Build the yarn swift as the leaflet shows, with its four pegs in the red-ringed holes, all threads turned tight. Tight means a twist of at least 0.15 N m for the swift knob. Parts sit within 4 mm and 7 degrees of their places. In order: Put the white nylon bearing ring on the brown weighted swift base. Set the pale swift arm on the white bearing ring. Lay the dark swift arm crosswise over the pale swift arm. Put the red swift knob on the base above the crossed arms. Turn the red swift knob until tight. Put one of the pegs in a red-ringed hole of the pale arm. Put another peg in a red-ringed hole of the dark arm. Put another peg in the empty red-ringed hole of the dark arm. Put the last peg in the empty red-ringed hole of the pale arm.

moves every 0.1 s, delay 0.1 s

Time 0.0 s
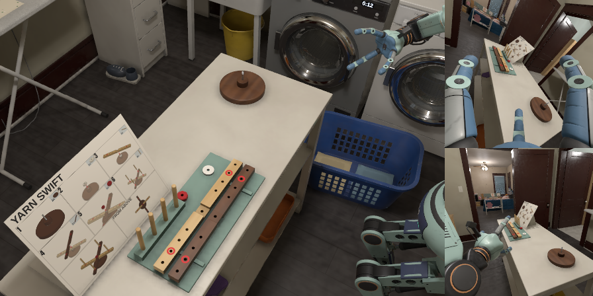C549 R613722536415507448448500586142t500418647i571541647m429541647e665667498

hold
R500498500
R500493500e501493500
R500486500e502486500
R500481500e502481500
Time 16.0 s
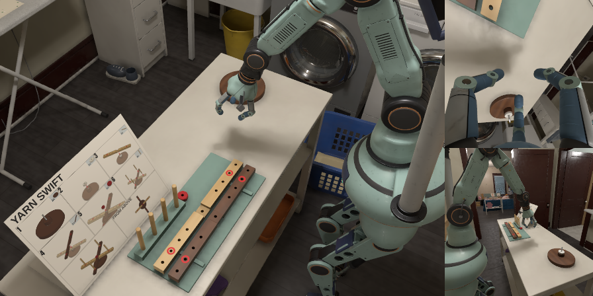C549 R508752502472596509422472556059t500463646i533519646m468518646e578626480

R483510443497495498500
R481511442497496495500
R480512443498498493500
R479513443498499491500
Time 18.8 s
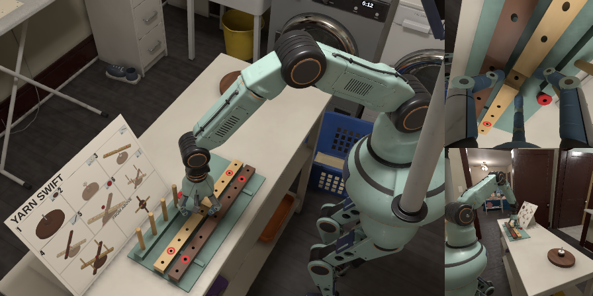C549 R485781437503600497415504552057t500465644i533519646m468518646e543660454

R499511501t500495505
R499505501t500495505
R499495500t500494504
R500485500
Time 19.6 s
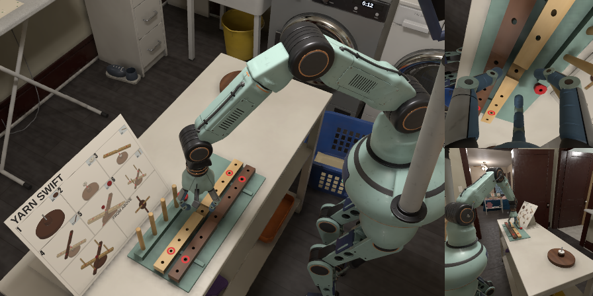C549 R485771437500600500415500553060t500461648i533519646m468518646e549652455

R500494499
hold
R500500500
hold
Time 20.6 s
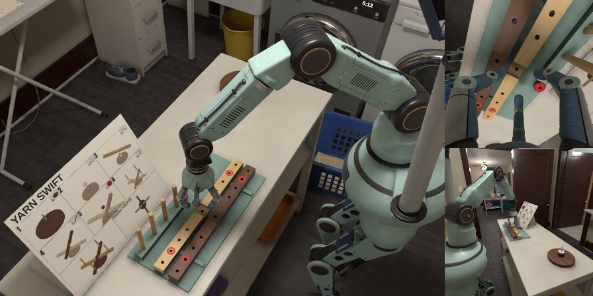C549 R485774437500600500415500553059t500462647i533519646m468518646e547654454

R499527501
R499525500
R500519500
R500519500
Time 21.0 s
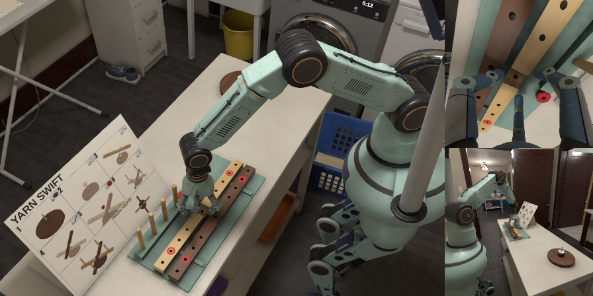C549 R485781437501600499415502553058t500463645i533519646m468518646e544659454

Rt500499502
R499518501t500498503
Rt500497504
Rt500497505
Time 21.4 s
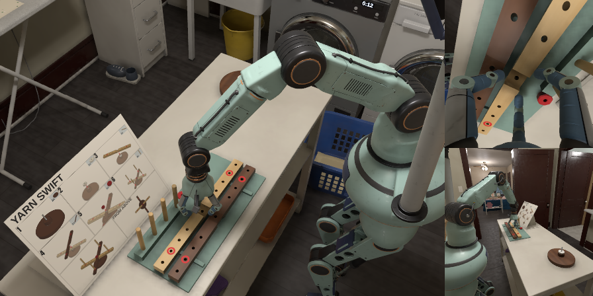C549 R485782437503600497415504552057t500465644i533519646m468518646e543660454

R498516501t500496505
R498511501
R499506501t500495504
R500495500t500495504
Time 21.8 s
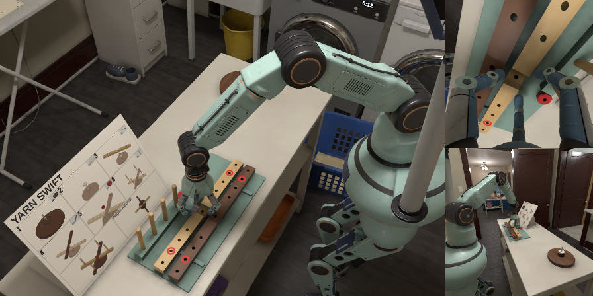C549 R485781437503600498415504553058t500464647i533519646m468518646e544660455

R501485499
R501475499t500499500
R501474500t500502498
R500480500t500503497
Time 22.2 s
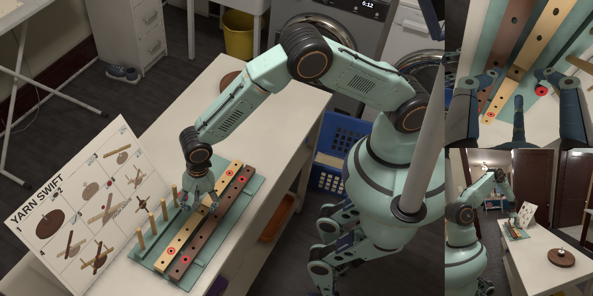C549 R485772437500600500415500553060t500461649i533519646m468518646e548653455

R500488499
R500494499
hold
hold
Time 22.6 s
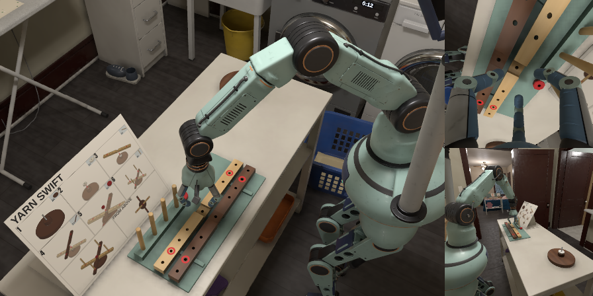C549 R485769437500600500415500553059t500463647i533519646m468518646e550651455

hold
R500506500
R500513501
R499521501
R498526501
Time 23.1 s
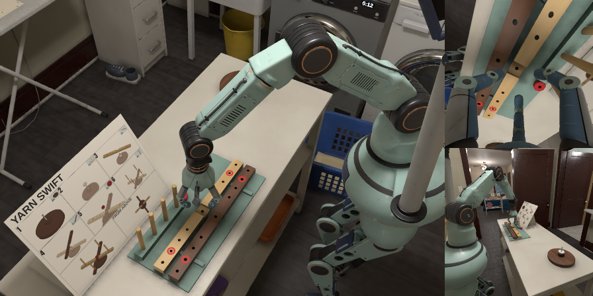C549 R485772437500600500415500553059t500463647i533519646m468518646e547654454

R499527501
R500525501
R500519500
R500519500
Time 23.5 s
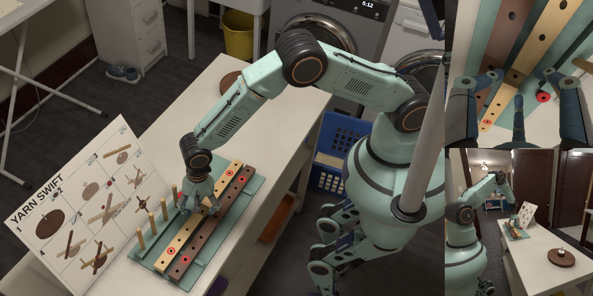C549 R485781437501600499415501553058t500463645i533519646m468518646e544659454

hold
Rt500498503
Rt500497504
Rt500496504
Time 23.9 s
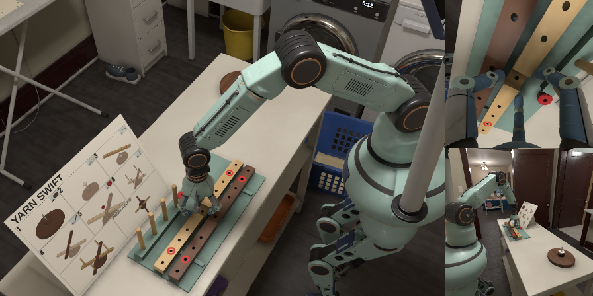C549 R485781437503600497415504552057t500465644i533519646m468518646e544660454

Rt500495505
R498511501t500495505
R499505501t500494505
R500495500
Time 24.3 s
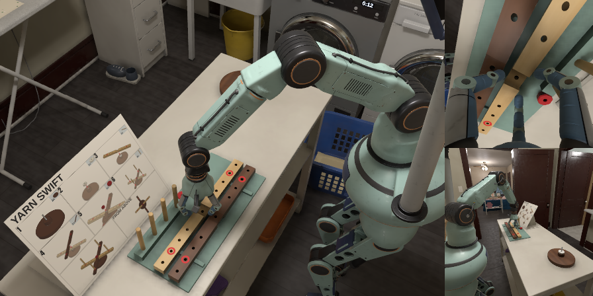C549 R485781437503600498415504552058t500464646i533519646m468518646e544659454

R501485499
R501475499t500498500
R501473500t500502498
R500480500
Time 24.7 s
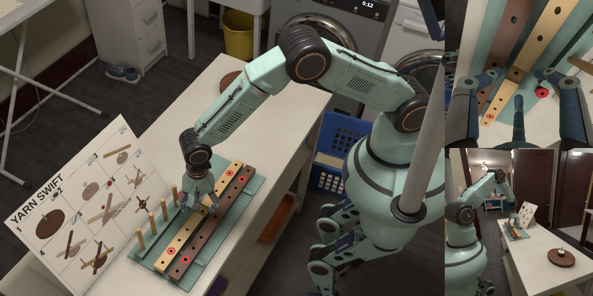C549 R485773437500600500415501553061t500460649i533519646m468518646e548653455

R500488499t500502498
R500495499t500501499
R501498500
hold
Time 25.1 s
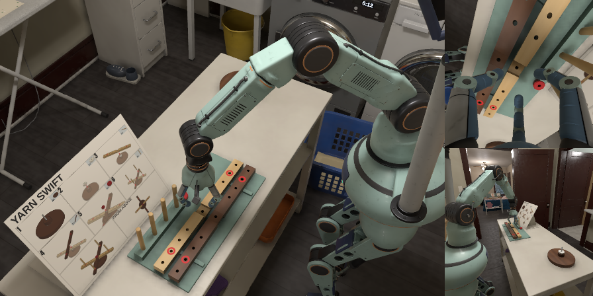C549 R485769436500600500415500553059t500462647i533519646m468518646e549651455

R500500500
R499501500
R499506500
R500512500
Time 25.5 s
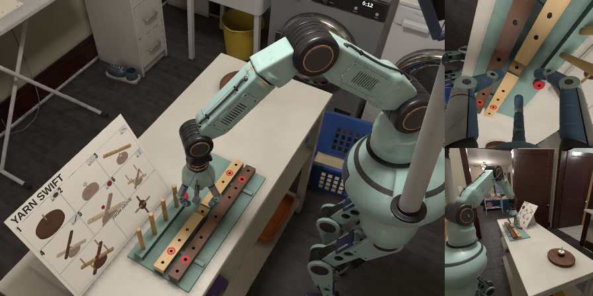C549 R485770437500600500415500553059t500462647i533519646m468518646e549652455

R499520501
R499526501
R499528501
R500525501
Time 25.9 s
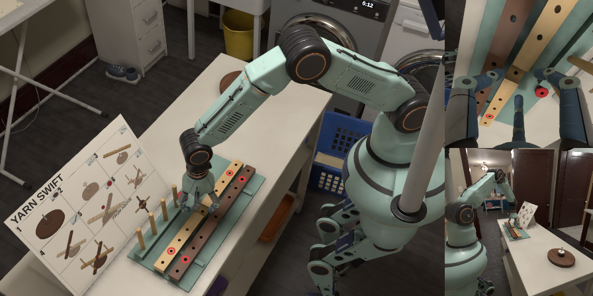C549 R485780437500600500415500553059t500462647i533519646m468518646e545658454

R500519500
R500518500
R499518501
Rt500498503
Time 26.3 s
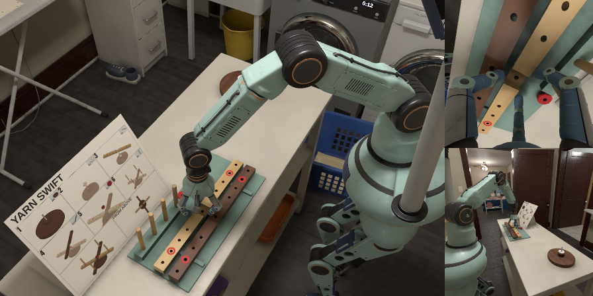C549 R485781437502600498415503553058t500464644i533519646m468518646e544660454

R499517501
Rt500497504
R499516501t500497505
R499511501t500496505
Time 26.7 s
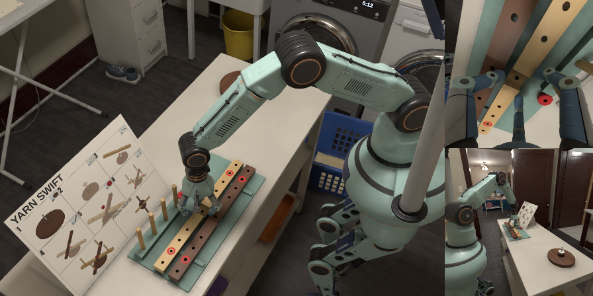C549 R485781437503600497415504552057t500465645i533519646m468518646e544660454

R499505501t500495505
R499495500
R500485500t500495503
R501475499t500498500
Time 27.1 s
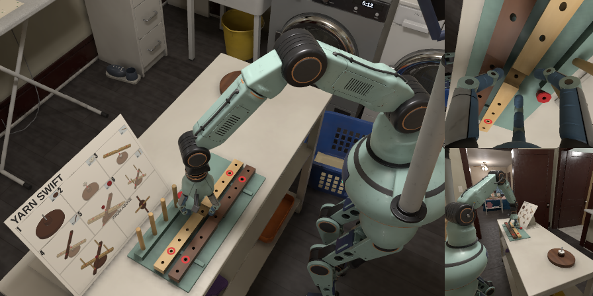C549 R485778437502600499415502553061t500460649i533519646m468518646e546657454

R501473499t500502498
R500480500t500503497
R500488500
R500494499
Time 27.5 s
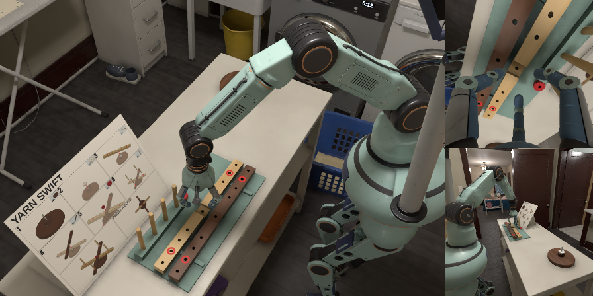C549 R485769437500600500415500553059t500462647i533519646m468518646e549652455

hold
R500500500
hold
R500502500
R500506500
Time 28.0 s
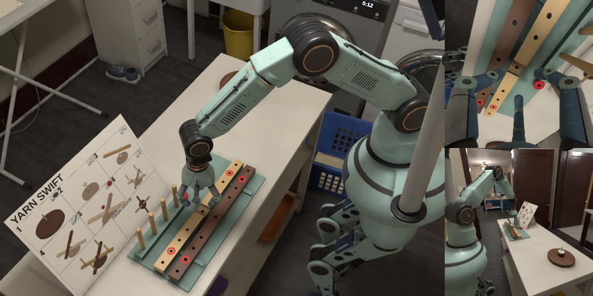C549 R485769436500600500415500553059t500463647i533519646m468518646e549651455

R500512501
R499520501
R499526501
R499527501
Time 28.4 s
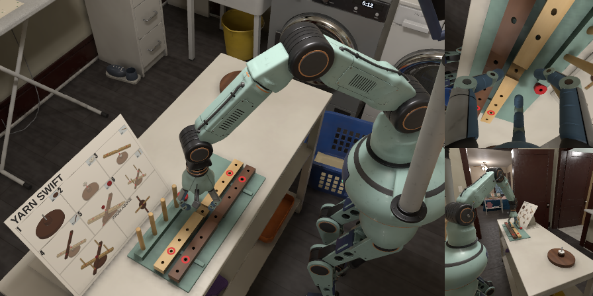C549 R485777437500600500415500553059t500463647i533519646m468518646e546656454

R500525501
R500519500
R500519500
hold
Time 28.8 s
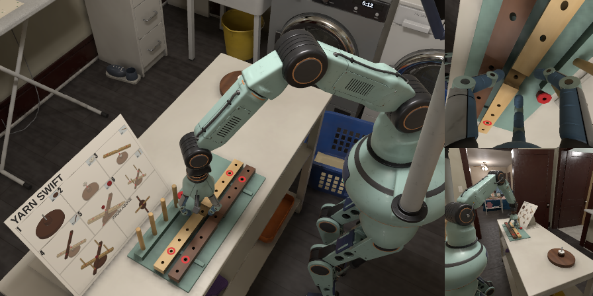C549 R485781437502600498415502552058t500464644i533519646m468518646e544660454

R499518501t500497503
Rt500496504
hold
R499516501t500496505
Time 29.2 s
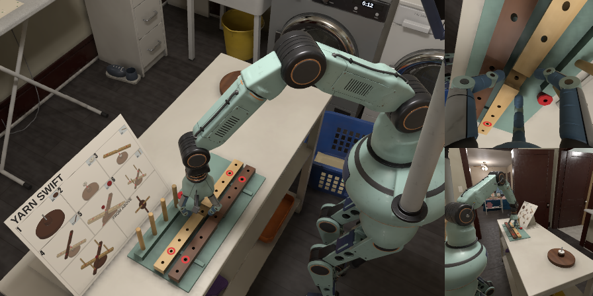C549 R485781437503600497415504552057t500465644i533519646m468518646e543660454

R499511501t500495505
R499505501t500494505
R500495500t500494504
R501485499t500494503
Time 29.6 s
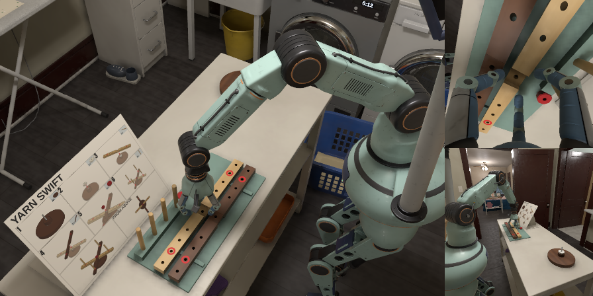C549 R485780437503600498415503553060t500462649i533519646m468518646e545659454

R501475499t500498500
R501474500t500502498
R500480500t500503497
R500488499t500503498
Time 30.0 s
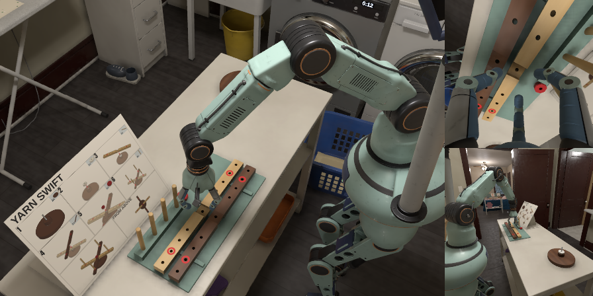C549 R485770437500600500415500553060t500461648i533519646m468518646e549652455

R500495499
R500498500
hold
hold
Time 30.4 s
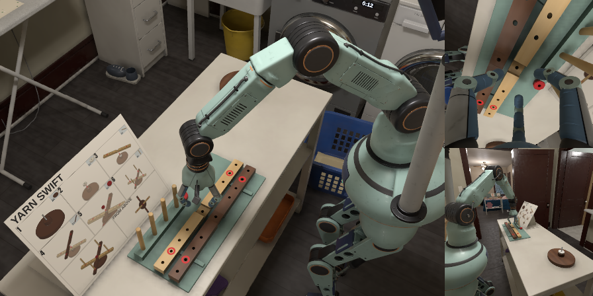C549 R485769436500600500415500553059t500463647i533519646m468518646e550651455

R497506502501500502500t500494500i505503500m495503500
R494513503502500503500m494503500
R492520505503500504500i505503500m495503500
R492524506503500505500
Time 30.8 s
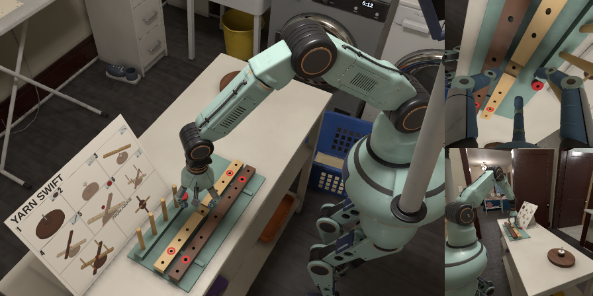C549 R483774438496600503415495553069t500457647i537521646m463521646e548654454

R496522503t500499500
R500518501
R502510499499500499500
R504505497498500498500
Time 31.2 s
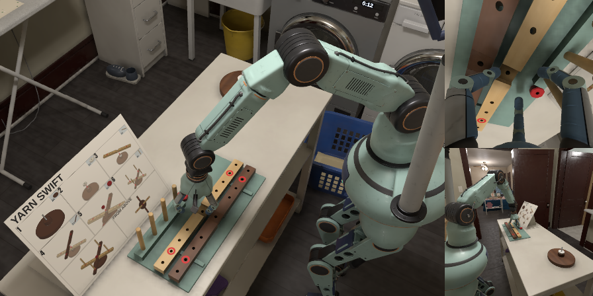C549 R482781439494600504415493553071t500457647i538522646m462522646e545658454

R505503497498500497500
R507503496498500497500t500499500
R507502496499500497500
R506501496499500497500t500498500
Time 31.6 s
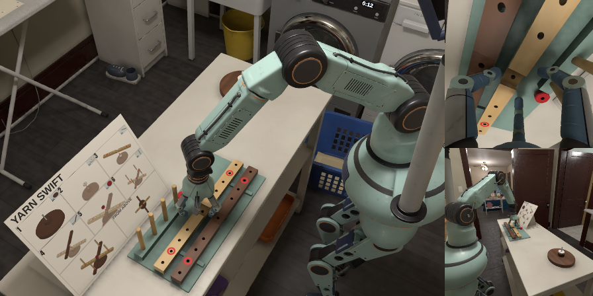C549 R485782437499600501415498553071t500457646i538522646m462522646e545659453

R504501498
hold
hold
hold
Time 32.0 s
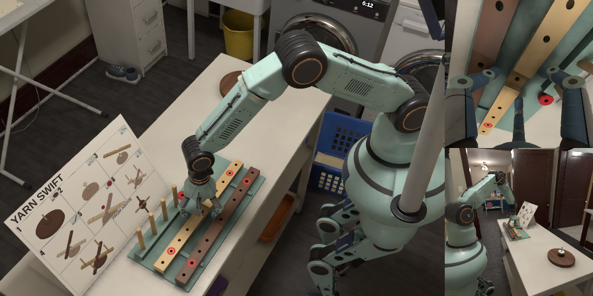C549 R486783436500600500415500553072t500456646i538522646m462522646e545659453

R498503501t500505500i496498500m504498500
R496506502
R497508501t500505500i496498500m504498500
R499507500t500502500
Rt500505499i493496499m507496499
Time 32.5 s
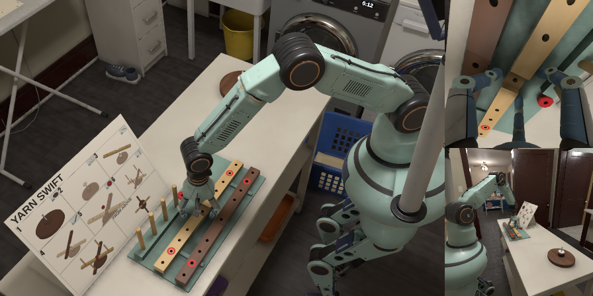C549 R485785437500600500415500553063t500461647i534520647m466520646e543661453

R500501500t500502500i498499500m502499500
Rt500505499i494496499m506496499
Rt500499501i502501501m498501501
Rt500504500i496498500m503498500
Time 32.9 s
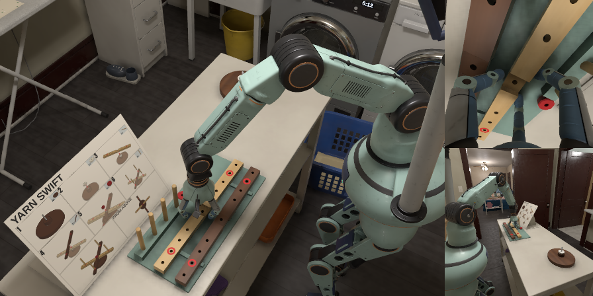C549 R485786437500600500415500553053t500465646i530517646m471517646e543661453

Rt500504501i497498501m503498501
R500501500
Rt500505500i496498500m504498500
Rt500500499i498499500m505497500
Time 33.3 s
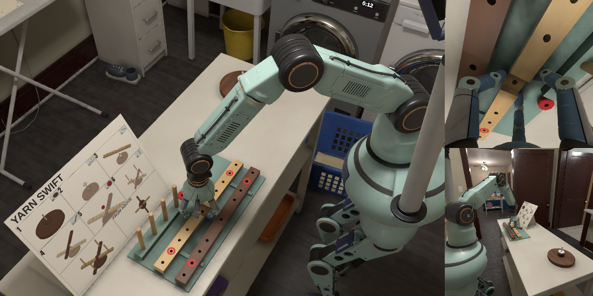C549 R485786437500600500415500553047t500468647i527516647m473516647e543662453

Ri500500499m505497500
Rm505496500
Rm505496499
Rt500499500m506496499
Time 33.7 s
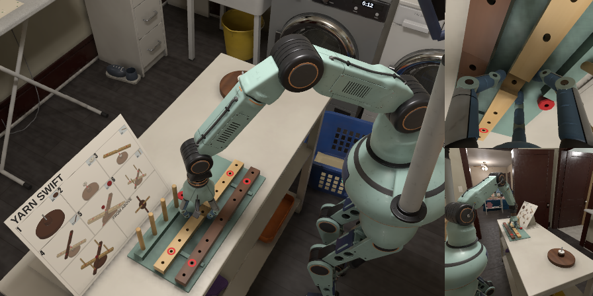C549 R485786437500600500415500553045t500466646i527516646m477514647e543662453

Rm506496499
Rt500503499i497498499m504497498
Rt500508498i493495498m505495497
R500498500t500509498i492495498m505495497
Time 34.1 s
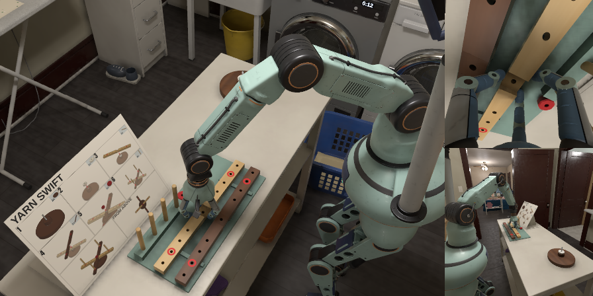C549 R485786437500600500415500553041t500466646i525514645m481513646e543662453

R500491501
R502484503i497497499m504494497
R510480512i499497499
R519480523m503493498
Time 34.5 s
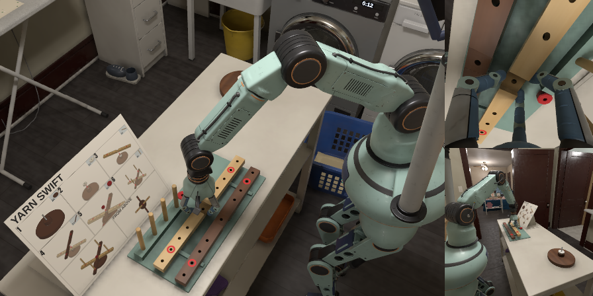C549 R487780439500600500415500553037t500467646i521513645m482513646e546657455

R526482532
R531486537
R532488540i500496499m502493498
R531489541
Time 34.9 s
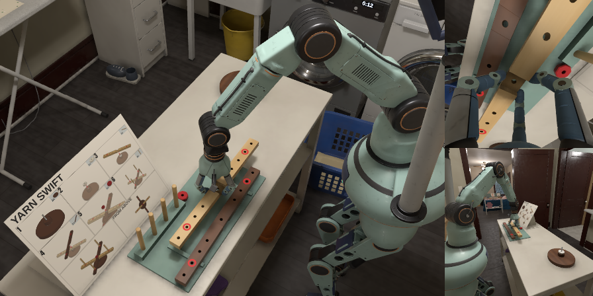C549 R499774455500600500415500553037t500467646i521513645m482512646e554645464

R530490543
R528491543
R527492544
R526492545i501496500m501493499
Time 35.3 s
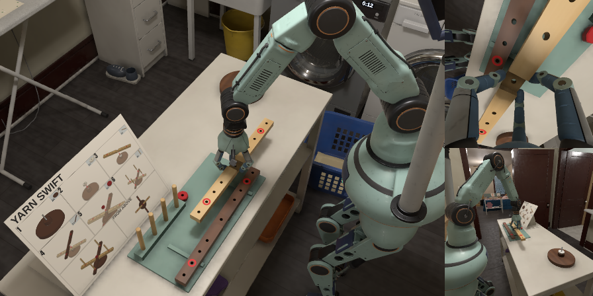C549 R512770474500600500415500553038t500467646i521513644m482512646e562637473

R524493546
R522493548
R519494549
R516494550
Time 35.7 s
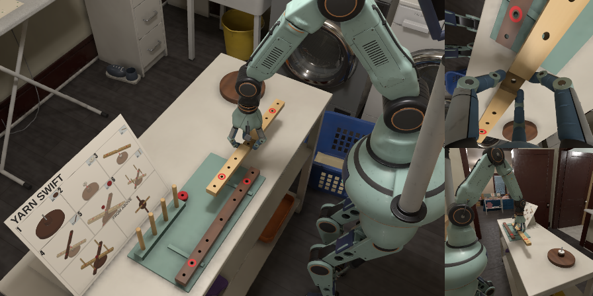C549 R522767494500600500415500553038t500466647i522512645m481512646e569633483

R512494551
R509494552
R507494551
R504494552
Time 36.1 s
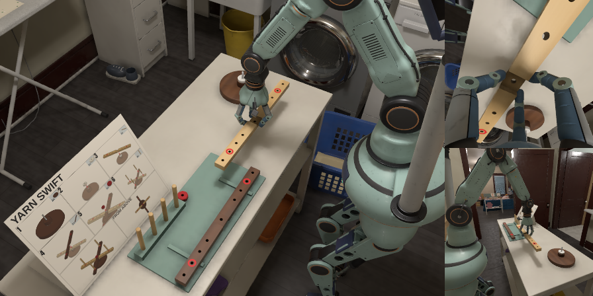C549 R527765517500600500415500553038t500466647i522512645m481512646e573633493

R501495552
R498495552
R495495553
R493496553
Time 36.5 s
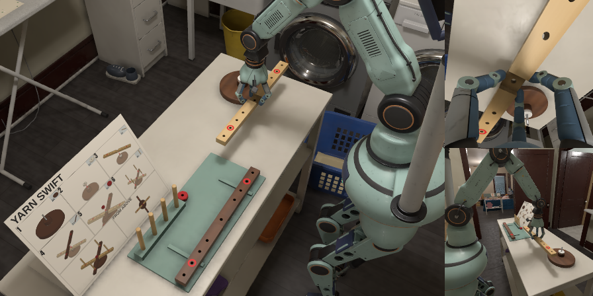C549 R527763540500600499415500553038t500466647i522512645m481512646e573637503

R492497552
R491497552
R490497551
R489498549
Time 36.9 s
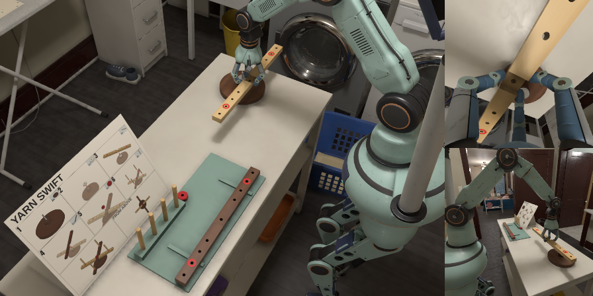C549 R523761563500600499415501553038t500466647i522512645m481512646e571646514

R489500543
R491502536
R495505523
R497507511
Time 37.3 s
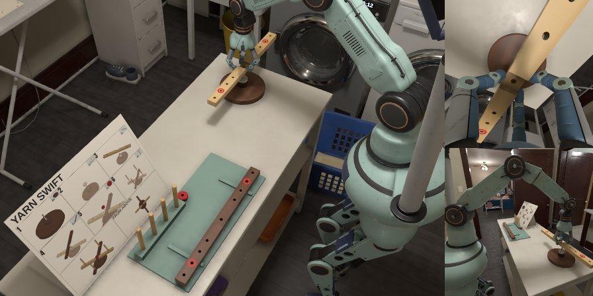C549 R520762579501600500415501553038t500466647i522512645m481512646e568655523

R499505504
hold
hold
hold
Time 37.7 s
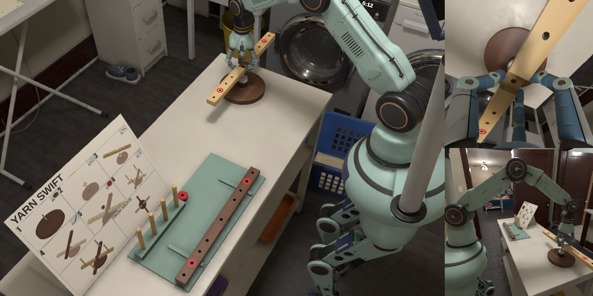C549 R519764580500600500415500553038t500466647i522512645m481512646e568657524

R500503500499500501500
R500507501497500501500
R501507502
R500506501
